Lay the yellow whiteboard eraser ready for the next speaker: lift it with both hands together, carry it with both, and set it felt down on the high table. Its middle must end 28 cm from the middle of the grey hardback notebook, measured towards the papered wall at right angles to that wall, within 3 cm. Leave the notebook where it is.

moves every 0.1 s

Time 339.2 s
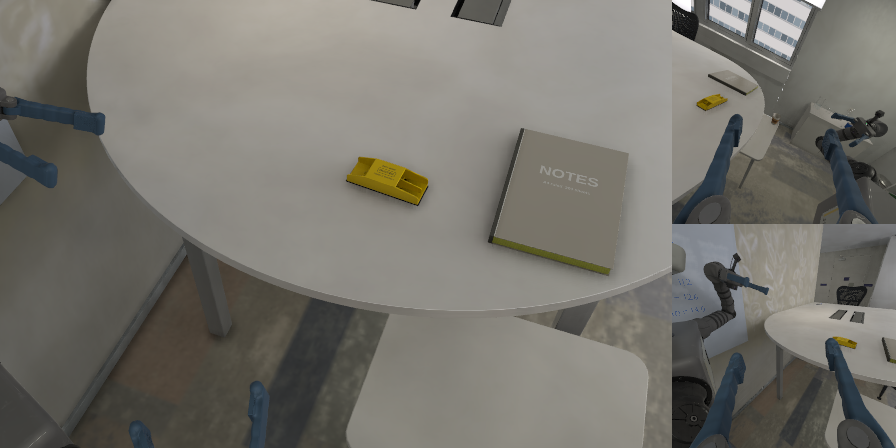C551 R462678330477510597595482524124e507748284 L417657411595524478484475404124e324703472

R500500500500500500491 L500500500500500500491
R504503508499500499500 L506504503501500501500
R511507519498499498478 L514510508503499501478
R521511534497498497500 L525517515504498502500
R528514544497498497481 L533522520506498503487
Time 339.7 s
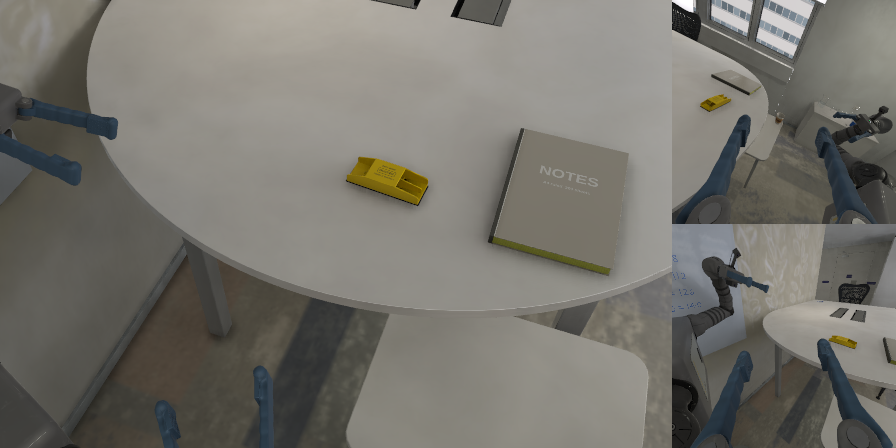C551 R467681338476513596594480526097e505751284 L422661414594526480485478403097e325704472

R532517551497498497500e488522506 L538525523506498503500
R534518553497498496488e490518506 L539526524507498503488
R535518554497498496500e493512505 L539526524506497503500
R535517554497498496488e497506504 L538526524506497503488
R536517554497499496500e500501504 L538526524506497503500
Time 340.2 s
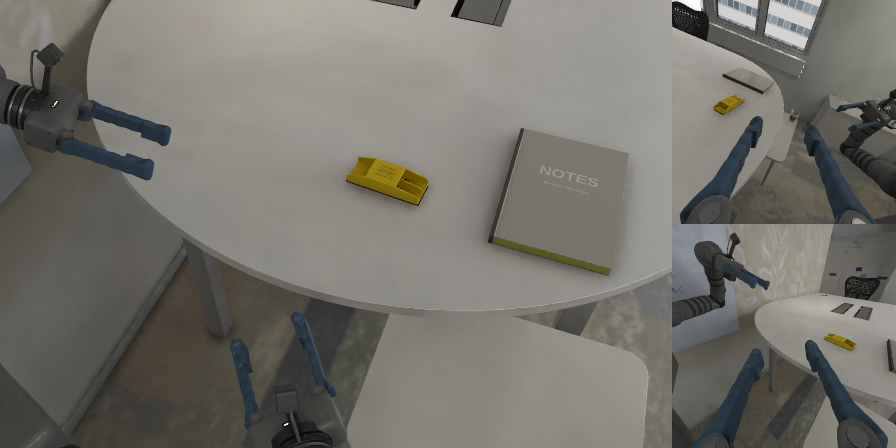C551 R481688361472519594592477532066e502758287 L439672424593533485489487401066e331707473

R537517554497499496488e503497506 L538527525506498503488
R537517553497499496500e506494509 L538526526506498502500
R537516553497499496488e508491513 L538526525506498502488
R536516553497499496500e509489517 L537526525507497502500
R536516554497499496488e510488520 L537526525507497503488
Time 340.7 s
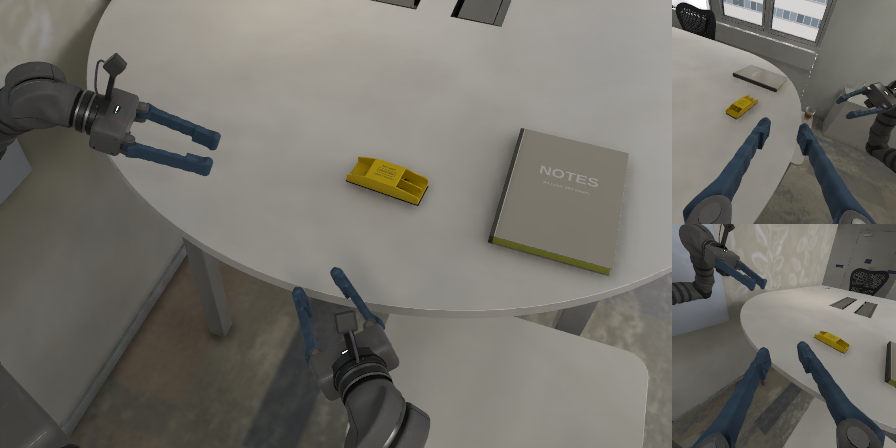C551 R497695384470526592589473537037e504755291 L456683435592538491492496400038e338711473

R537516554497499496500e510487523 L537526526506497503500
R537516554497499496488e510485526 L537527526506498503487
R537516554497499496500e510484529 L537527526506498503500
R536516554497499496500e509483532 L537527526507498502500
R536517554496499496500e508482535 L538526526507497502500
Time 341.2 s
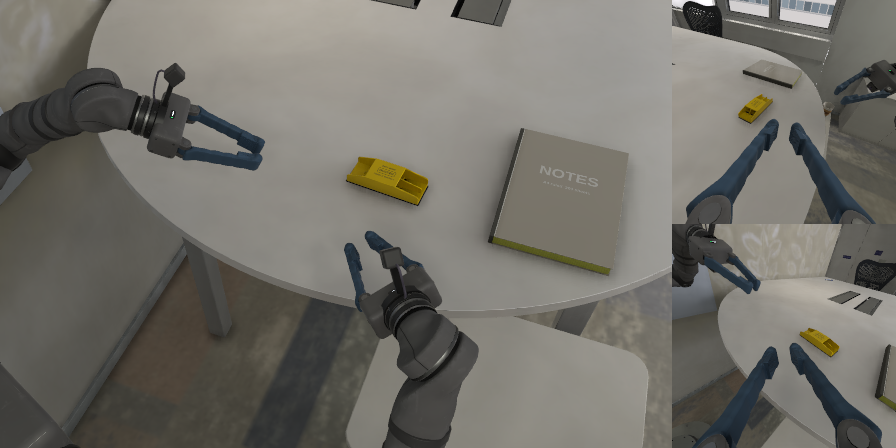C551 R512703408468532589586470542019e509749303 L472695446590543497495505400019e347713472

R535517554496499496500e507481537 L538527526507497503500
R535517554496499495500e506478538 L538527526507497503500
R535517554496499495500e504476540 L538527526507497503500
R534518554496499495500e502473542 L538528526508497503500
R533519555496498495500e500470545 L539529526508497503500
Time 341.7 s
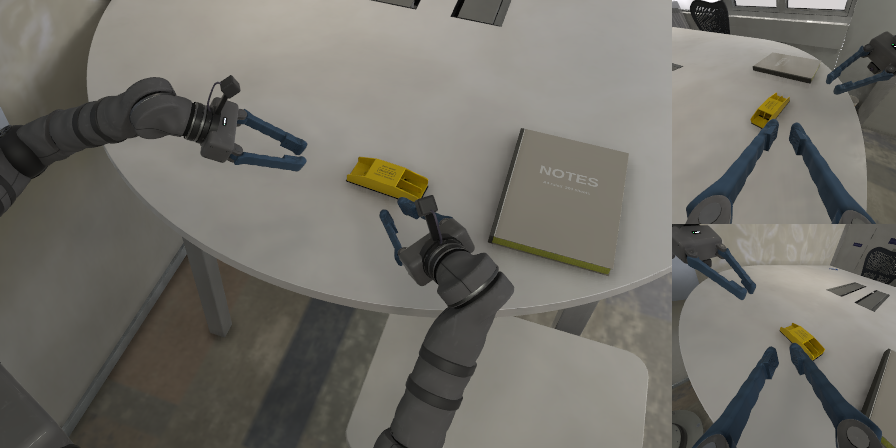C551 R527711431467540585582468547019e511738320 L489707458588547506498516401019e357715470

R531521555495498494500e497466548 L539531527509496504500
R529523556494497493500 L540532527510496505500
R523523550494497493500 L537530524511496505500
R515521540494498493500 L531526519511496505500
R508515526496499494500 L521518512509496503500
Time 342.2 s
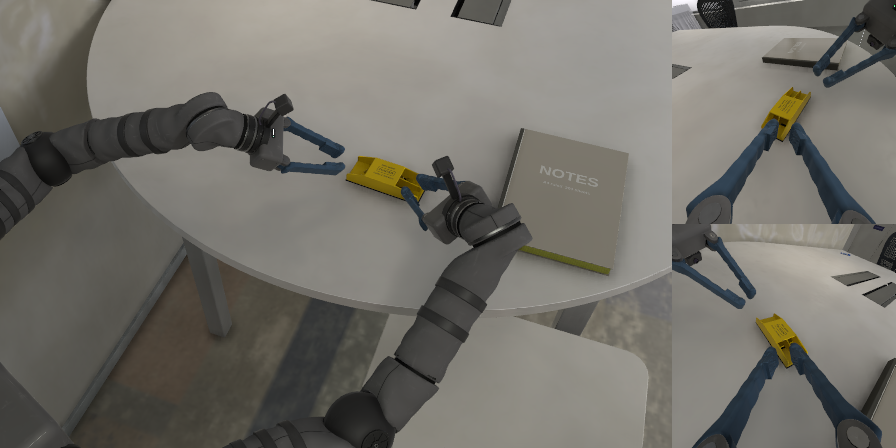C551 R536720451465549580577465554019e509722341 L504720468584552516501529404019e371715465

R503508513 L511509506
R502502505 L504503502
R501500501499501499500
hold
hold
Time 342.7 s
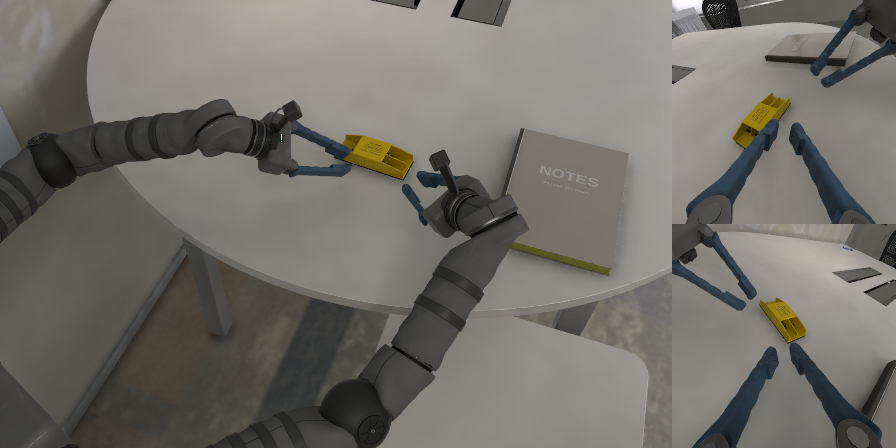C551 R537722454467552579575464555019e507719344 L506722469583552520502533406019e373715464

R500500501500500500500 L500500501
R497499508 L499499507
R494499517 L498498515
R491498525 L497498522
R490498529 L497498525
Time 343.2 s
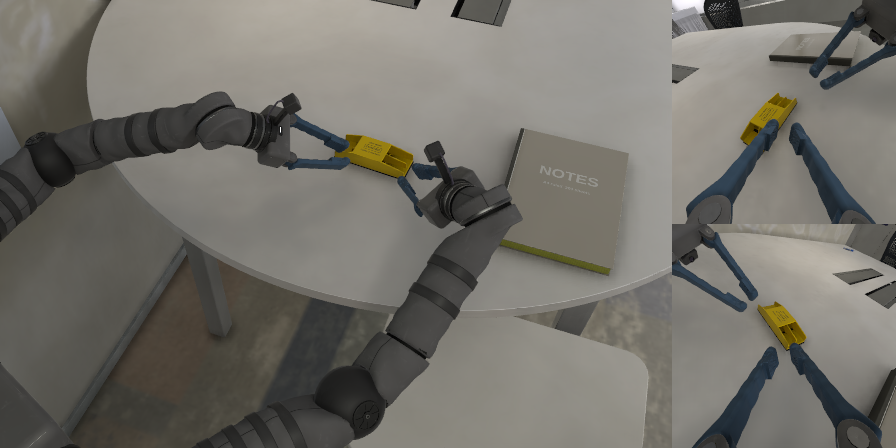C551 R535722459467552579575464555019e506717348 L506722473583552520503533406019e373715465

R490499531501501499500 L497499527
R489501532 L498501527
R489507529 L500507524
R489514525501501499500 L502515518
R491521517 L504521510
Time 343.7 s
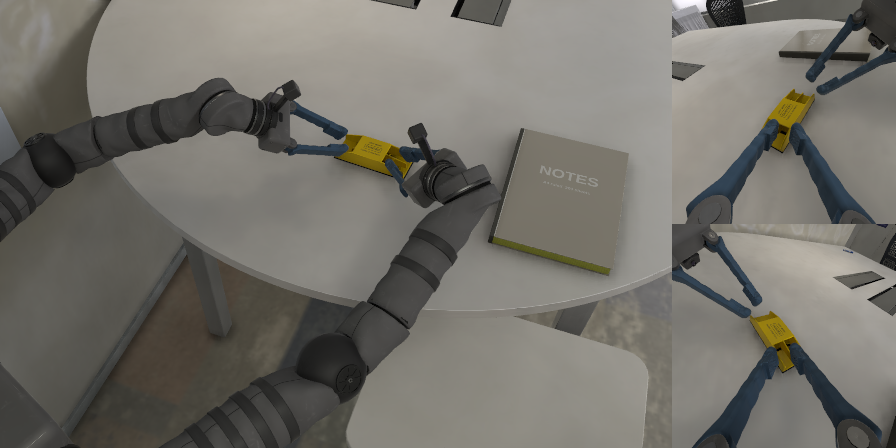C551 R530724473468551580575463554019e499712358 L505724484583552520502533406019e372715465

R492524510 L505524503
R494521505 L505521500
R496516502 L504516499
R498509501 L502509499
hold
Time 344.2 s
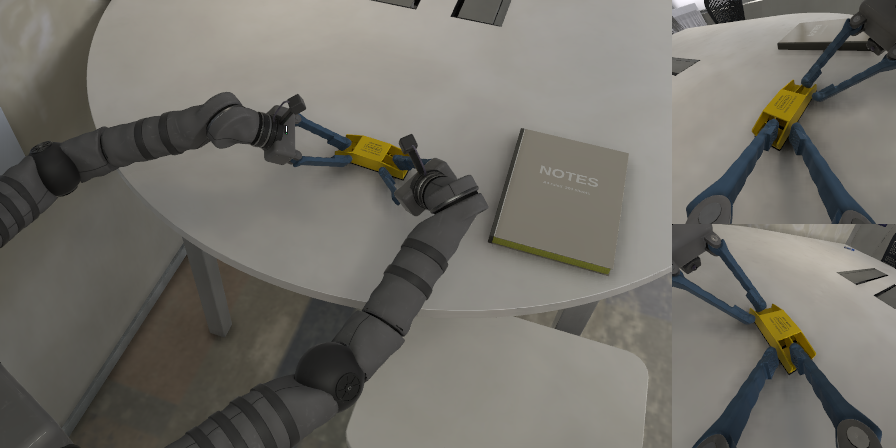C551 R528731475469551580575462554019e499718358 L507732485583552520503533406019e373720464

hold
R500500500500500500481 L500500500500499500482
hold
L500500500
hold
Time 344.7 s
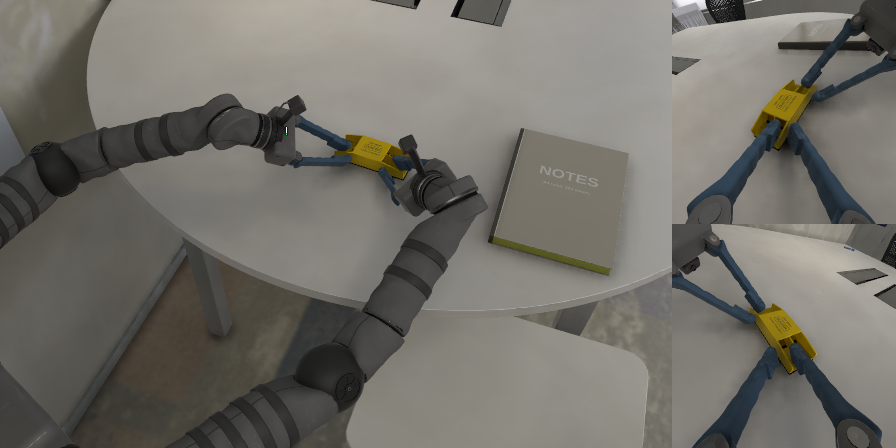C551 R528732475469551580575462554016e499718358 L507732484583552521503533406008e373720464

hold
L500500501500500500500
hold
hold
hold
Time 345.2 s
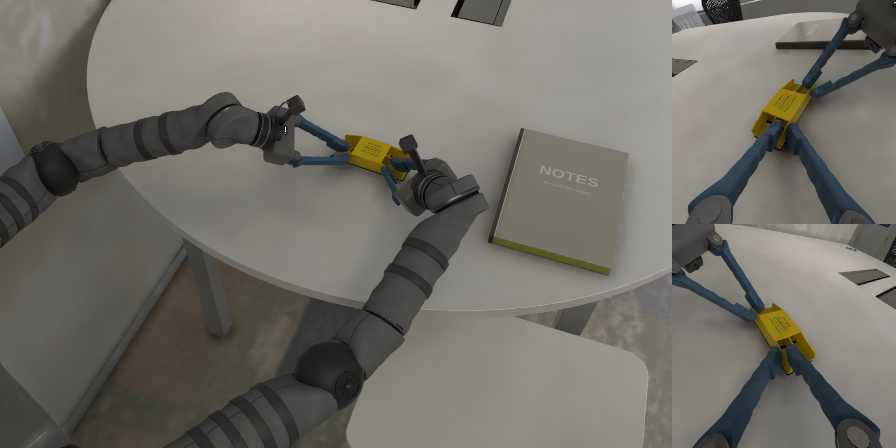C551 R528732474468552579575462555008e498717359 L507732484583552519501533406007e372720464

R501491501 L501490501
R501481501 L501480501
R501470501 L501470501
R500468501 L500468500
R500477501 L500477501
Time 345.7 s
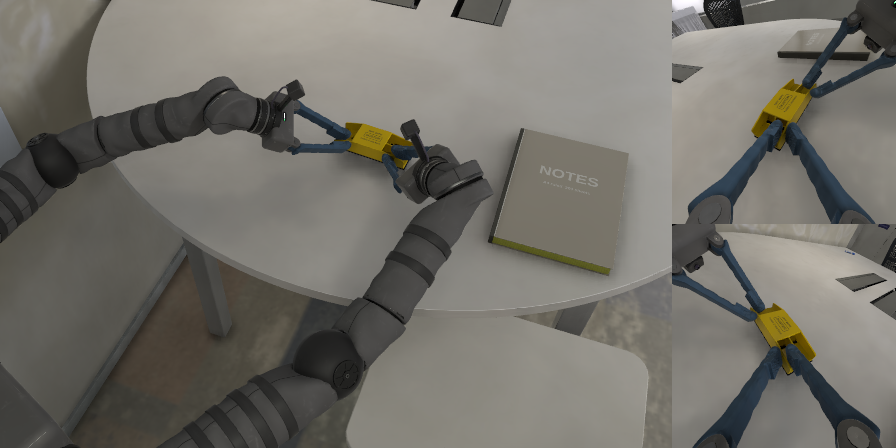C551 R528723474468552579574462555007e498711360 L507724484583552519501534406007e373715464

L501488501
hold
hold
hold
R510495500500505500500 L511495501500500499500
R520491498500508500500 L522491501500503499500
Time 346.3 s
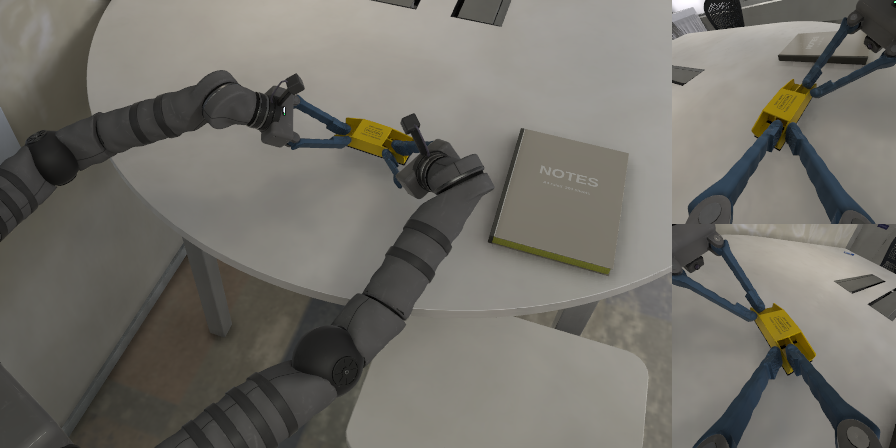C551 R528720474468552579575462555007e498709360 L507721484583552519501534406007e374713464

R531489495500511500500 L535489501500507500500
R537493494501514500500 L542493501500509500500
R539507494501515500500e506512492 L544507502499509499500
R537523495501514500500 L542523502500508499500
R528535497501510501500 L531535501500504499500
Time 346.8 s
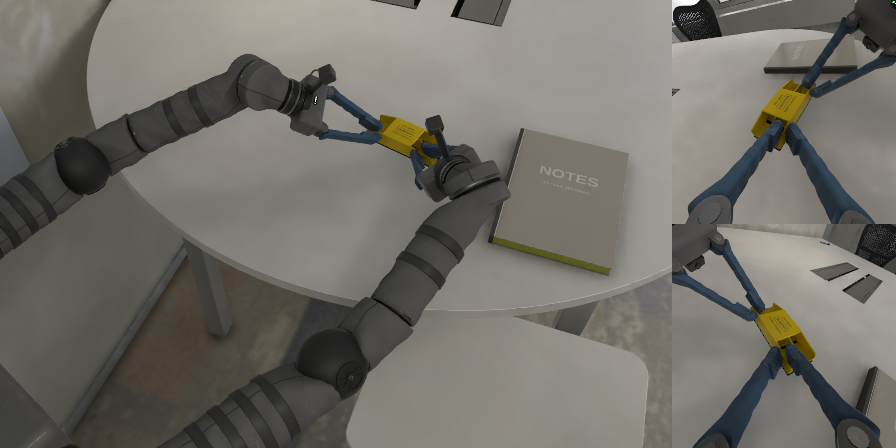C551 R542720471482552583583462542007e500709358 L523720485585552504484533407006e393708453

R518537499501507500500 L520537501500501499500
R509529500 L509529501
R504520501 L504521501
R502511501 L502511501
hold
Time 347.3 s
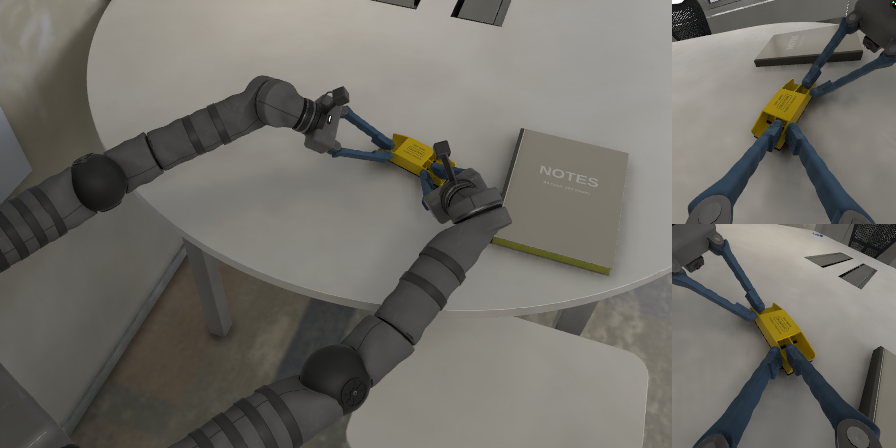C551 R547732471485552584584462538007e501716356 L528732485586552501481534408006e398712448

hold
R502502502
hold
hold
R502502502500503501511 L502502502499497500512
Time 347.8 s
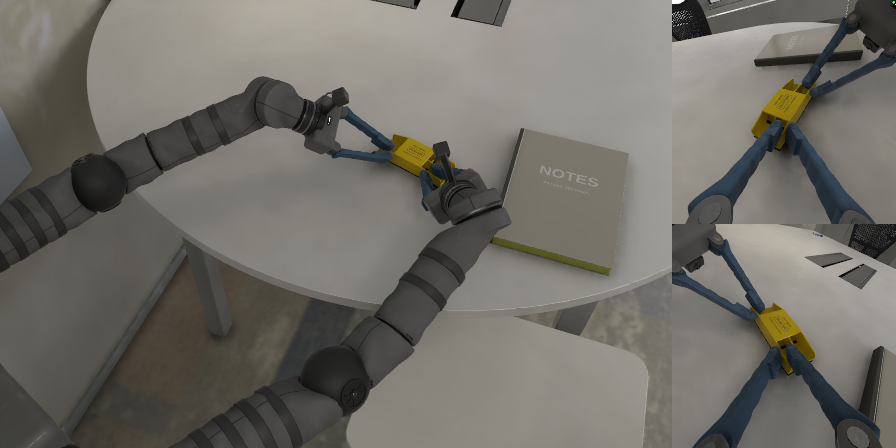C551 R547732471485552584584461538007e501716356 L528732485586552501481534408006e398712448

hold
hold
hold
hold
hold
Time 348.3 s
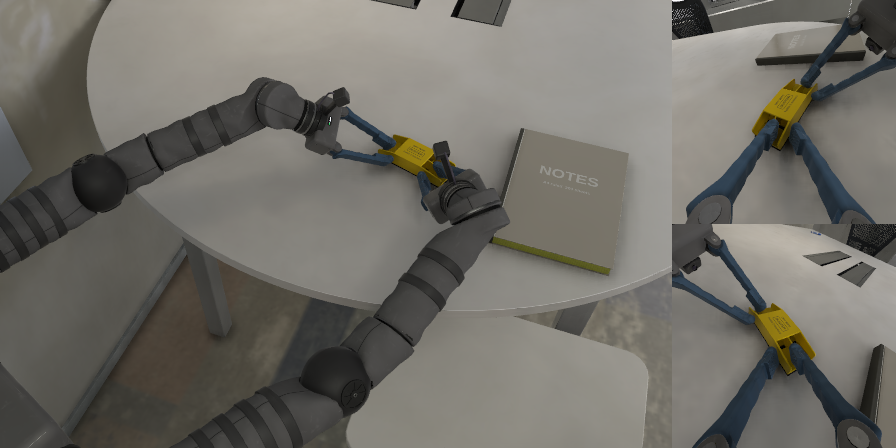C551 R547732471486552584585462537018e501717356 L528732485586552502482533407019e398712448

R501499500 L500499501
R503490499 L498490502
R504478496 L495478503
R506465487 L486465502
R506458477500500500540 L477458500500500500540
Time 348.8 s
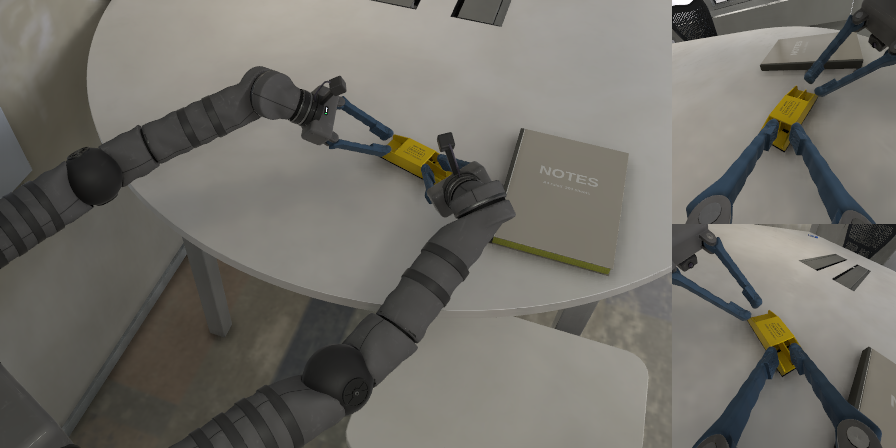C551 R548726470487551585585462536018e502714355 L527726486586551503483533407019e397710449

R505458465500500500540 L465457495500500500540
R501461458500499500540 L459462489500501500540e457497531
R497470458500499500540e518512466 L460470486500501501540
R495478464500499500540 L467478486500501500540
R496488477500499501540 L479487490500500500540
